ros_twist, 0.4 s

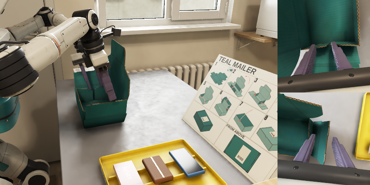R 474 -229 167, 27 9 -96, 1 -100 -9, 48. L 468 82 80, 21 -22 -95, -98 -4 -20, 44. Base. Camera 317 -999 500, 30 87 -39, 95 -32 0

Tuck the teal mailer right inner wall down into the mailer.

right_twist: {linear: {x: 0.059, y: -0.152, z: -0.061}, angular: {x: 0.50, y: -0.85, z: -0.19}}
right_gripper: {position: 0.048}
left_twist: {linear: {x: 0.000, y: 0.000, z: 0.000}, angular: {x: 0.00, y: 0.00, z: 0.00}}
left_gripper: {position: 0.045}
cmd_vel: {linear: {x: 0.000, y: 0.000}, angular: {z: 0.000}}
